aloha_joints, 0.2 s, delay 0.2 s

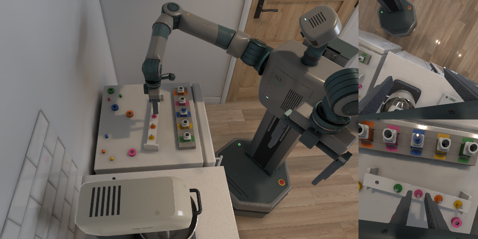R joints 116 63 -118 110 -80 82 -103, 543 -400 969, -1 1 -100, 56 83 0, 32. L joints 146 32 -114 81 -46 106 -135, 538 234 1351, 0 0 -100, 0 100 0, 128. Torso joints 674. Base. Camera 993 278 1940, -41 -45 -79, -77 64 3
[2.548, 0.563, -1.993, 1.417, -0.806, 1.854, -2.353, 1.00, 2.027, 1.097, -2.064, 1.914, -1.393, 1.426, -1.795, 0.25, 0.674, 0.000, 0.000, 0.000]

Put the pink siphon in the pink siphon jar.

[2.548, 0.563, -1.993, 1.417, -0.806, 1.854, -2.353, 1.00, 2.008, 1.088, -2.063, 1.887, -1.410, 1.410, -1.812, 0.25, 0.674, 0.000, 0.000, 0.000]
